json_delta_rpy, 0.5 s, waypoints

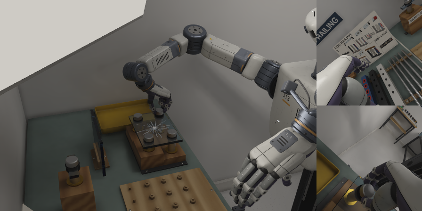R 464 -372 929, 0 0 -100, -98 -19 0, 26, tips 13 27 124, 24 66 125, 6 69 126, -11 43 56, -22 42 51. L 460 306 1137, 0 0 -100, -100 0 0, 96, tips 15 12 123, 21 -106 124, 4 -106 125, -13 -107 122, -28 -104 102. Base. Camera 798 692 1596, -26 -83 -50, -96 30 0

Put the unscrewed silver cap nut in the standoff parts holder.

{"right": {"position": {"x": -0.1, "y": 0.7, "z": 3.4}, "rotation": {"roll": -0.2, "pitch": 0.4, "yaw": 0.4}, "grip": 0.11, "thumb": {"thumb_x": 2.6, "thumb_y": 11.4, "thumb_z": -2.9}, "index": {"index_x": -1.1, "index_y": -8.3, "index_z": -2.0}, "middle": {"middle_x": 0.0, "middle_y": -6.0, "middle_z": -2.0}, "ring": {"ring_x": -0.2, "ring_y": 0.2, "ring_z": -0.2}, "little": {"little_x": 0.4, "little_y": 0.0, "little_z": -0.1}}, "left": {"position": {"x": -0.2, "y": -0.2, "z": 0.1}}, "base": {"forward": 0.0, "left": 0.1, "turn_left": 0.0}}
